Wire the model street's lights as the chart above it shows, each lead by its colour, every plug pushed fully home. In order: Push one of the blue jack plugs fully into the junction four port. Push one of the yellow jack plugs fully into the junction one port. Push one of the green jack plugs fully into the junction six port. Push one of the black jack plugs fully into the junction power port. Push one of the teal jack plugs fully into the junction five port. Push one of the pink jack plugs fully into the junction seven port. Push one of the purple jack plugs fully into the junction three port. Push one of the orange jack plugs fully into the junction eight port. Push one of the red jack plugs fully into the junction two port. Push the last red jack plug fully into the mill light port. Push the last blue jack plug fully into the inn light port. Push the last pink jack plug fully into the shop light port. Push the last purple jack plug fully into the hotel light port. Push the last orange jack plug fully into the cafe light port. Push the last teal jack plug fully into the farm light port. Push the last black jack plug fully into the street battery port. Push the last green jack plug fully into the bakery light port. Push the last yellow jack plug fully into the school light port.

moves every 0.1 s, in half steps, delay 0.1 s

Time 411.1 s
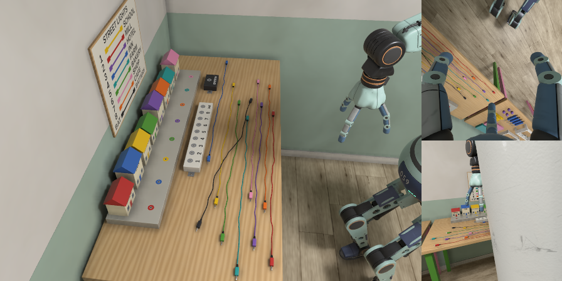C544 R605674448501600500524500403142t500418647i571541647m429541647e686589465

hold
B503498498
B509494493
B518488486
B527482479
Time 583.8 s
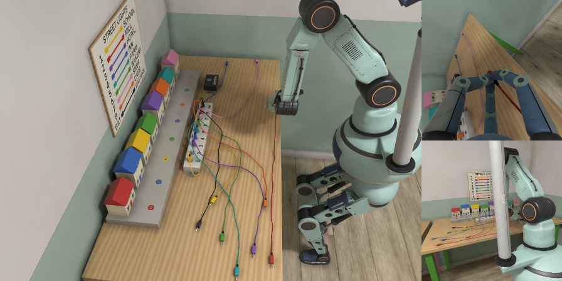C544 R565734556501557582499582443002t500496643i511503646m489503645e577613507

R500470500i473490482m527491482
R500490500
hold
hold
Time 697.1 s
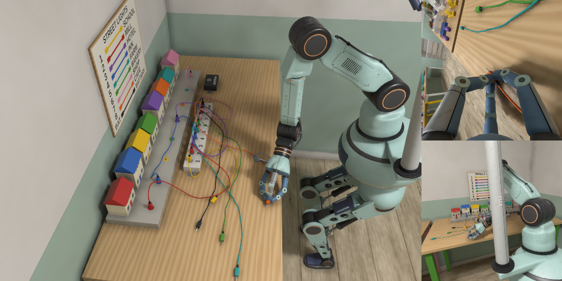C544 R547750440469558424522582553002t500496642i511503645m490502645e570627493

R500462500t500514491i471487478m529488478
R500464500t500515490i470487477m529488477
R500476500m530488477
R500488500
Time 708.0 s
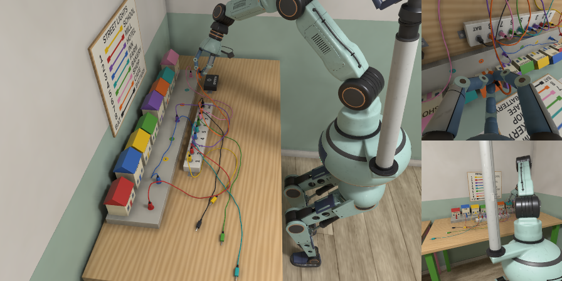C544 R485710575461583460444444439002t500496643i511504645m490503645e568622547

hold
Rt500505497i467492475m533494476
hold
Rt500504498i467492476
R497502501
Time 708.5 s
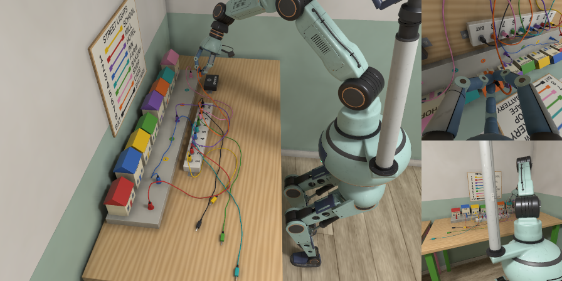C544 R485710577462583460444444439002t500496643i511504645m490504645e568622548

R487506501
R472514499
R455526494m532494477
R445536491i468492476
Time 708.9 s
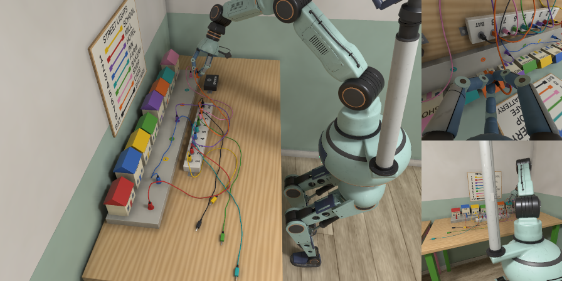C544 R481712577462583460444444439002t500496643i511504645m490503645e566625549

R445546486
R452550485
R462552482
R473552482t500503498
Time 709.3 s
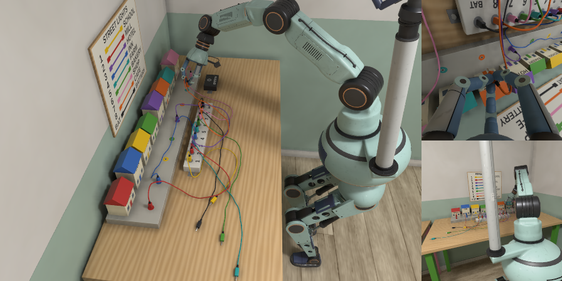C544 R470722574462583459444445438002t500496643i511504645m490503645e558636550

R481546488i468493476
R488538493
R489526495t500505498i467492475m533494476
R489518495i466491474m535493474
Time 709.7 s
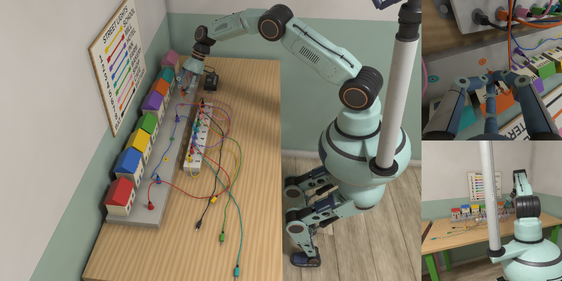C544 R466732571462583460444444438002t500495643i511504645m490503645e554642550

R490510498
R494506500m534493474
R498502499i467492475m533494476
Rt500503498i467493476
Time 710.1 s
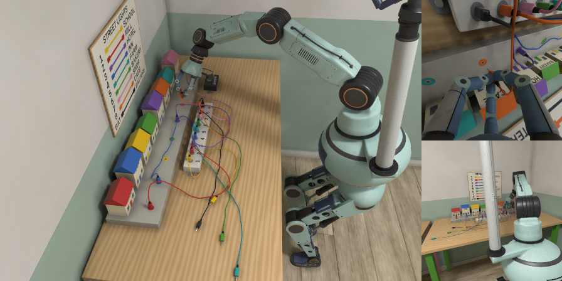C544 R464734571462583460444444439002t500496643i511504645m490503645e553645550

Rm532495477
Ri468493477
R500502500i467493476m533494477
R501508503501498498500t500504498i467492475m533494476
R503516503502498494500t500505498i466492475m534493475
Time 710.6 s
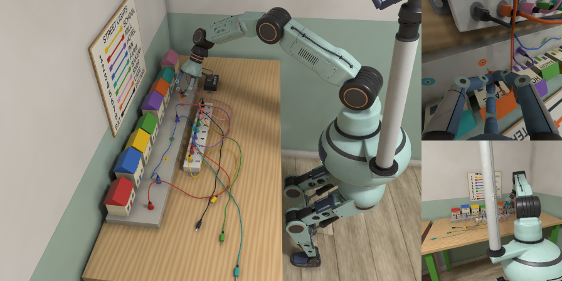C544 R464734571462583460444444439002t500495643i511504645m490504645e553645550

R502520501
R500518500
R498514499t500504498i467492475m533494476
R496510500t500503498i467493476m533494477
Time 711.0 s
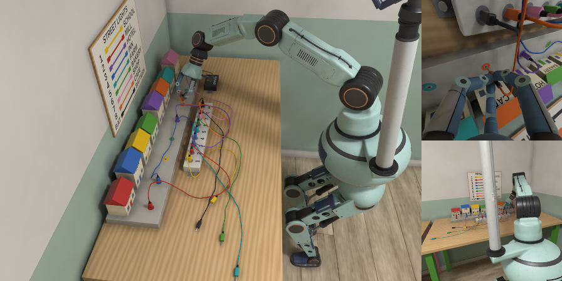C544 R464738571464584460443446437002t500496643i511504645m490503645e552648551

R494506500i468493477m532495478
R496506498t500502499
R498506499t500503499
R498506499t500504498i467493476m533494476
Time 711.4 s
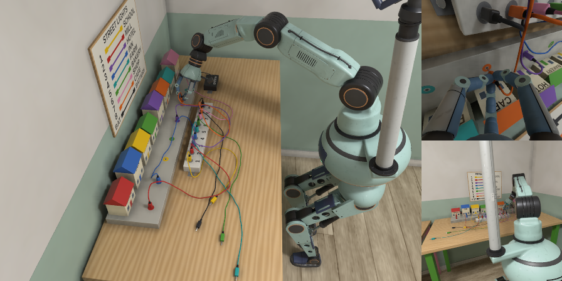C544 R463739571464584460443446437002t500495643i511504645m490504645e551650551

R500508500
R502510501t500503498i468493477m532494477
R502510501
R500512500
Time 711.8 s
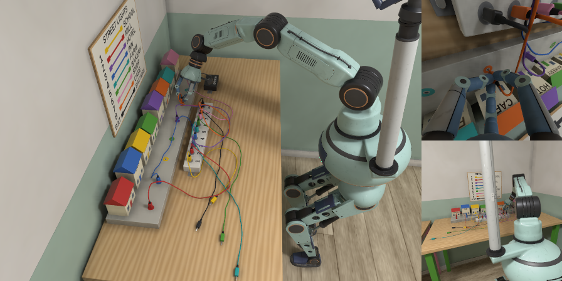C544 R464741571464584460443446437002t500496643i511504645m490504645e551651551

R500512500t500504499i467492476m533494476
Rt500504498i466492475m534493475
Ri466491474
Ri467492475
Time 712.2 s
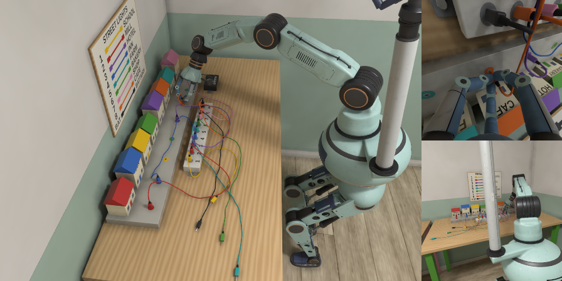C544 R464742571464584460443446438002t500496643i511505645m490504645e550651551

Rt500502499i467492476m533494476
hold
Ri475490483m526492483
R499504497503498497500t500501500i490498496m510498496
R499502497507498494500t500499500i501501500m499501500
R499500497512500487500t500497500i502502500m498502500
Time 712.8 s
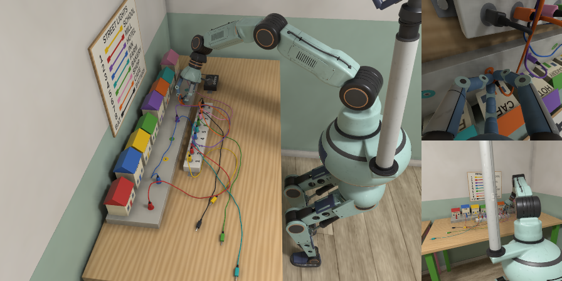C544 R464742571465585461443448436003t500495643i512505646m489504646e550651551

R497500497518500483500t500495500i503502500m496502500
R496500494523500481500t500490502i505504500m496504500
R494498493523500481500t500490503i505504501m496505501
R492496493521502481500i501502501m498503501
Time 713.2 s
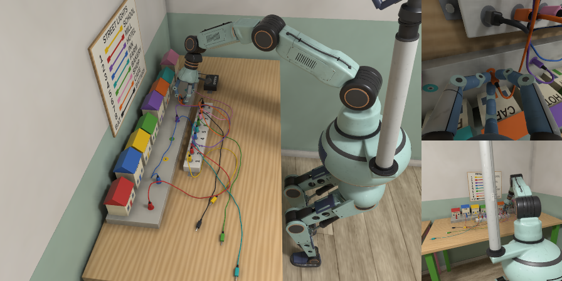C544 R463742571476593473438464430015t500488644i516508646m485507646e548651547

R492498493518502483500t500496502
R496498494512500492500
R497498497506500496500t500498500
R500500500t500499500
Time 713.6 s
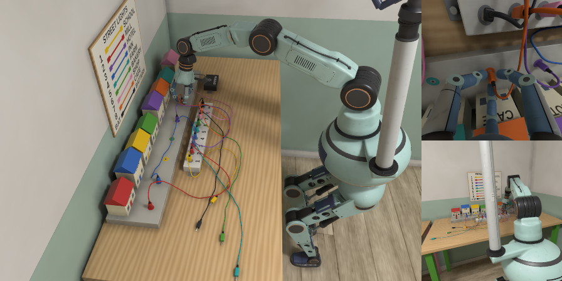C544 R462741570485598484435478427021t500482647i516509647m483509647e545652543

R500502500
hold
hold
R503482499t500505500i496498500m505497500
R504466500
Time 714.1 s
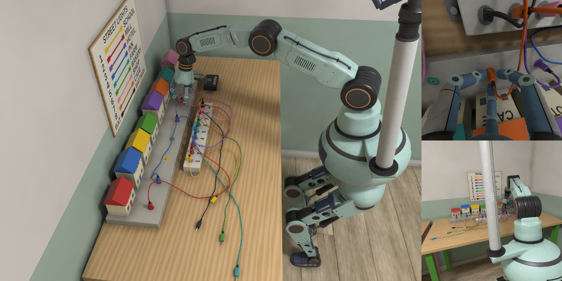C544 R462742570486598484434479428022t500481647i516509646m483509647e545653542

R504472502t500505500i496498500m505497500
Rt500505500i495498500m505497500
Rt500501500i499500500m501499500
Rt500508496i489494494m511494494
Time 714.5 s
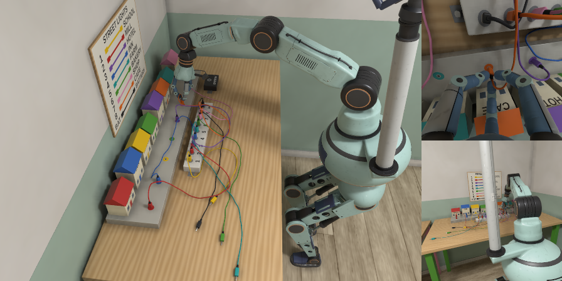C544 R463737570486598484434479428010t500487647i512507647m489506647e546649542

R500502500t500516491i480488486m521488485
R500506500t500520488i476486482m525486481
R502510501t500512494i484491490m517491489
R502514501501500498500
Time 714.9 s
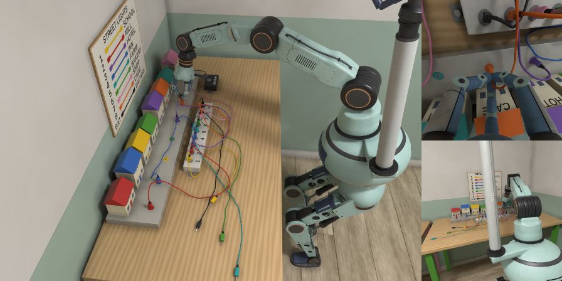C544 R463737570485598485434479427000t500492644i507504644m492504645e546650542

R500518500t500513493i483490488m519490487
R501522498t500514491i481489486m521488485
R501526498
R503526499t500514492
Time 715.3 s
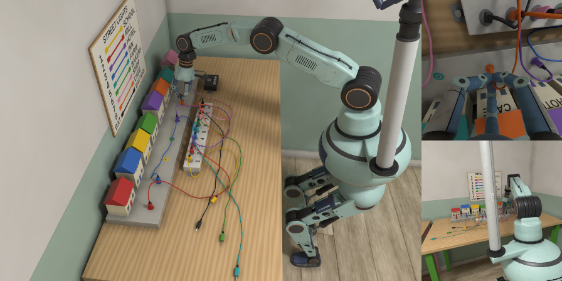C544 R463738570486598485434479427000t500493644i507505644m492504645e546650542

R503526499t500515492i480488486m522488485
R503526499t500516491i478487484m523486483
R502526501t500516490m524486482
R499526502m523486483
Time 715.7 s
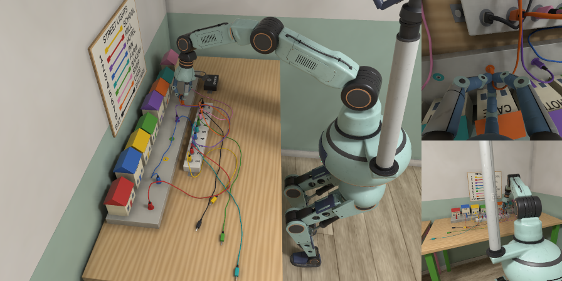C544 R463738570485598485435479427000t500493644i507505644m493505645e546650542

R498526499
Rt500515491i479487485
R501518498
hold
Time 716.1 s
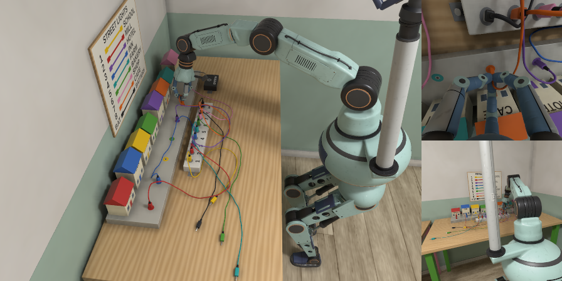C544 R463739570485598485434479427000t500493644i507505644m493505645e546651542

Rm522487484
hold
Rt500514491
R501510498t500508495i486491491m515491490
R503500497t500495500i500499499m500500498
R503498497t500486502i511505502m490506501
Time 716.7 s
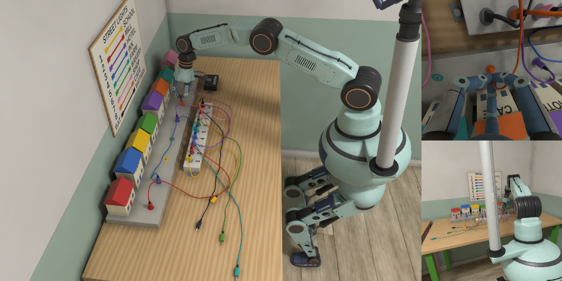C544 R463739570486598485434479427001t500492644i507505644m492504645e546651542

R501498498t500485503i513507503m488507502
Rm489507502
R500500500t500497501i505503501m495503501
hold
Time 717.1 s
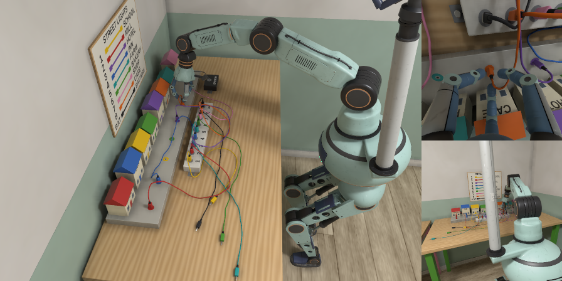C544 R463738570486598485434480427028t500478647i519511647m481511646e546651542

hold
R503482503m501500500
R508460506
R519436497498502499500
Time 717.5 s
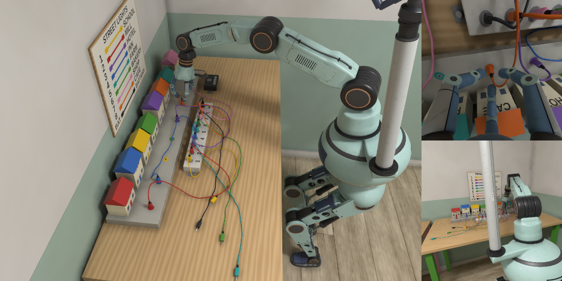C544 R463736570486598485434480427029t500478647i520511647m481511647e546650542

R529422482497506497500
R538430449496514490500
R545450417493524484500
R547468401491530479500
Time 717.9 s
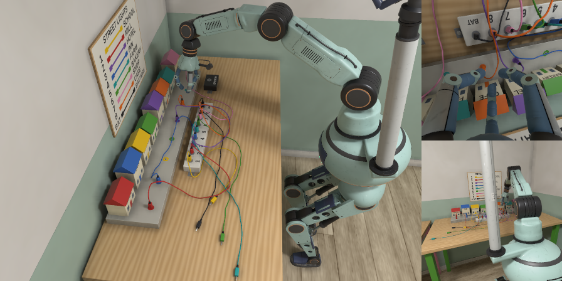C544 R471721563489598483428481434028t500478647i520511647m481511646e551636538

R548480394489532478500
R549486392488534476500
R549486391488536476500
R547488392487538473500
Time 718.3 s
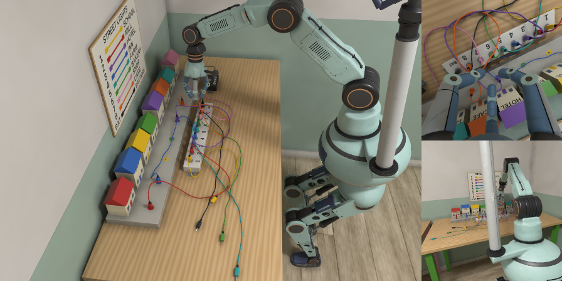C544 R482716539500598478411490455028t500478647i520511647m481511646e557623527

R547488392485540472500
R543490395485540472500
R540494397487540473500
R536498396487540473500
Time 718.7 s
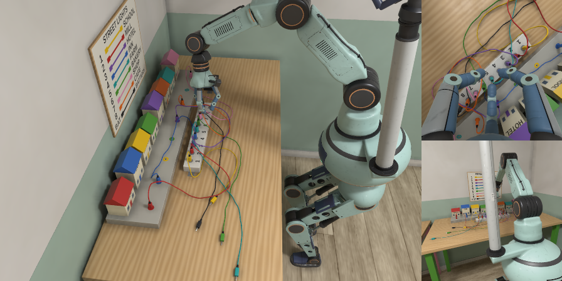C544 R492713516510594468401505484028t500478647i520511647m481511646e561616519

R532502396487540473500
R527506398485540472500
R522510399485542472500
R520512398486542475500
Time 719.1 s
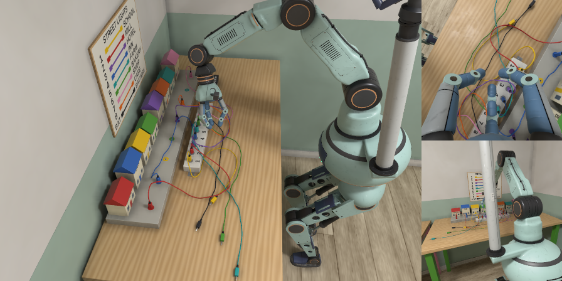C544 R499714493517588455404525513028t500478647i520511647m481511646e562614513

R520514398486540475500
R521514396487540473500
R519514395487542473500
R519514395486542475500
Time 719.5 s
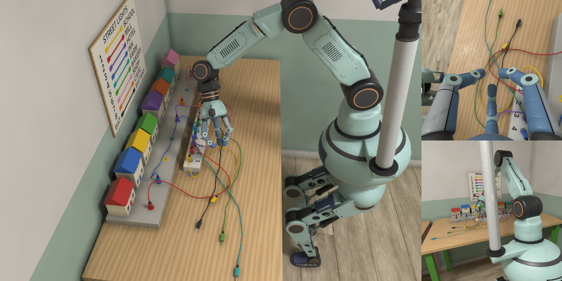C544 R503716470518580443419545538028t500478647i520511647m481511646e562613508

R521514396486542475500
R523514392485542474500
R521516390486542475500
R523516386486540475500
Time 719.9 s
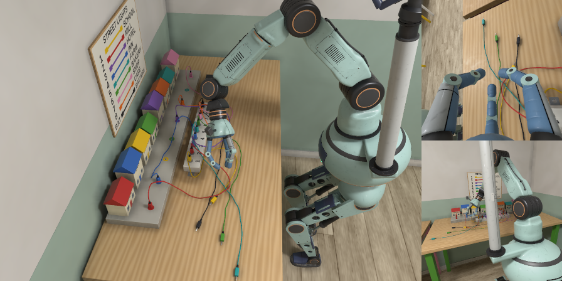C544 R508719447512571431444563555028t500478647i520511647m481511646e562613501

R524516384486540475500
R524516384488540476500
R524516382488538476500
R524518384489534478500
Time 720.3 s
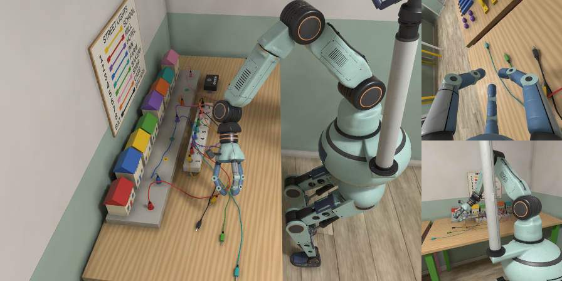C544 R513722422503564423475575561028t500478647i520511647m481511646e562614492

R525528387489532480500
R521546403490530483500
R515564426493526486500
R509564458495516491500
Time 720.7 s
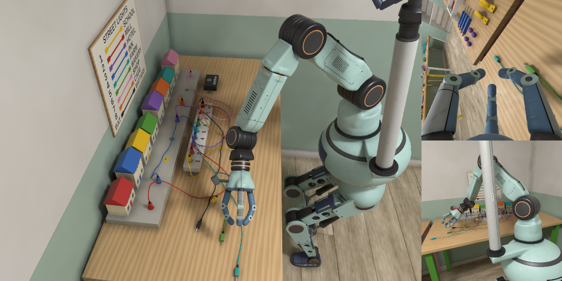C544 R517729399494558419500581559028t500478647i520511647m481511646e561619480

R502554484497508497500
R502538490
R505522489
R504512491
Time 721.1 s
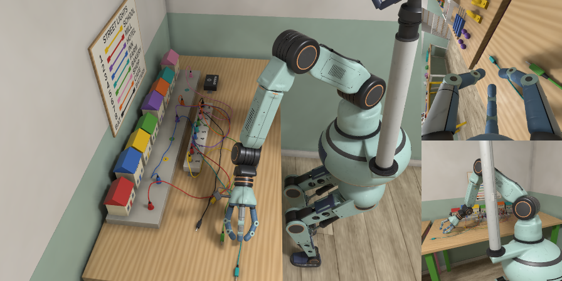C544 R518739395491557418506582557028t500478647i520511647m481511646e557627473

R502506494
hold
hold
R496508477501502498500i499499500m500499500
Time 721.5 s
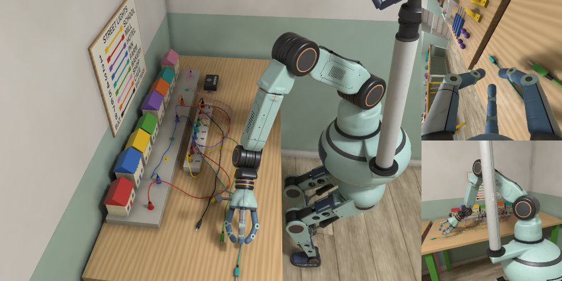C544 R519741394491557418505582557028t500478647i520511647m481511646e556628472

R492518456501504498500
R493520448500504500500
R493518449500504500500
R493518449500504500500
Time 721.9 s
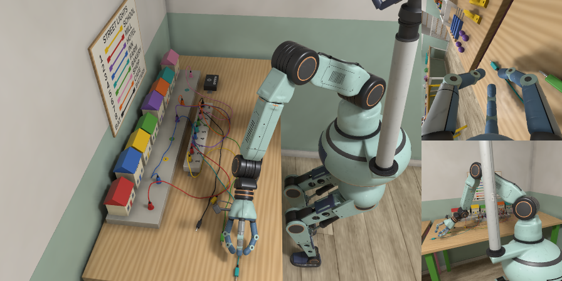C544 R517744384490558419508582557027t500478647i519510647m481511646e556632467

R493520454500504500500
R496522468
R497522486
R500518496
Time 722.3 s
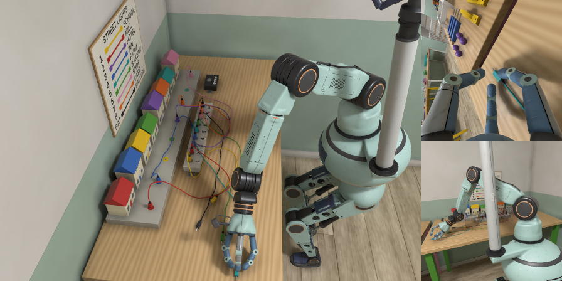C544 R516749376489558419509582557027t500478647i519510647m481511646e555638461

R500516500
hold
Ri500501500
R500502500
Rm501502500
Rt500506499i496499500m505499500
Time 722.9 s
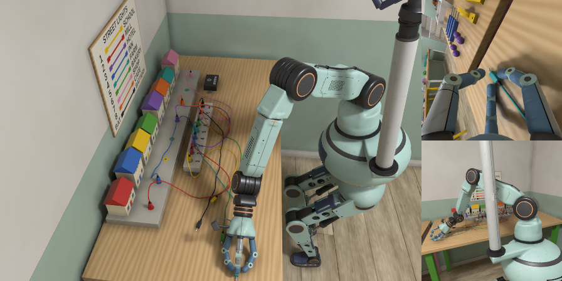C544 R516751376488558419509582557026t500478647i518509646m481509646e554641460

R500504500m504499500
Rt500505500i496499500m504499500
R499504502t500504500i496499500m504499500
R501504503t500504500i496499500m504499500
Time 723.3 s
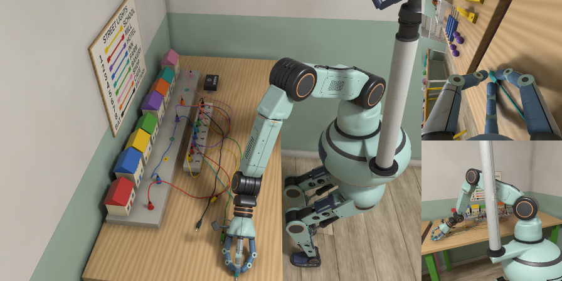C544 R516752376488558419509582557017t500484646i515507646m485507646e554641460

Rt500505500i496499500m504499500
R500504500t500502500i500501500m500501500
Rt500506497i490496495m510496495
R500502500t500515490i478489485m522490485
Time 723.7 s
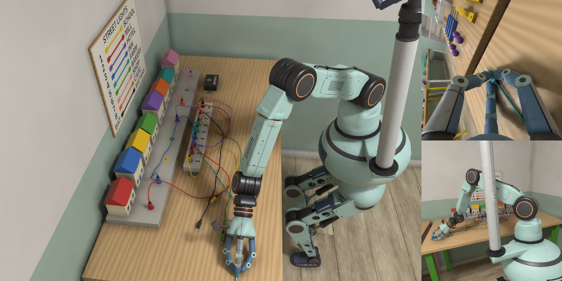C544 R516752376488558419509582557010t500489646i513505646m487505646e554641460

R500494500t500523484i468484474m531484475
R500486500t500522484i465484469m534484470
R500474500i465484468m534484469
R500464500t500519486m535484469
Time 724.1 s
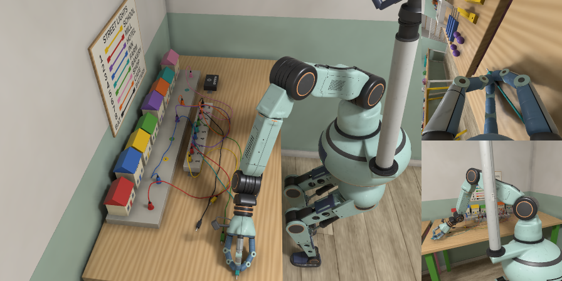C544 R516750376488558419509582557001t500496642i511502644m489503644e554641460

R500460500
R500462500m535485469
R500476500t500518486i465485468
R500488500
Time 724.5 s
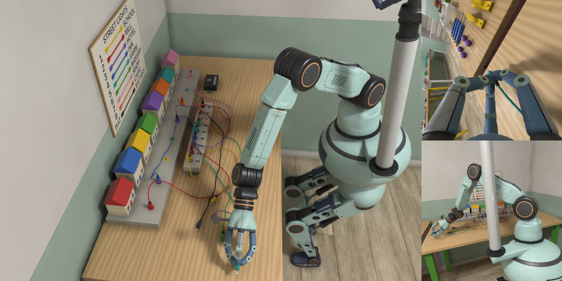C544 R516742376488558419509582557001t500496642i511502644m489502644e557635463

hold
hold
hold
R501482507
R503464519501498503500t500517487i464485467m535485468
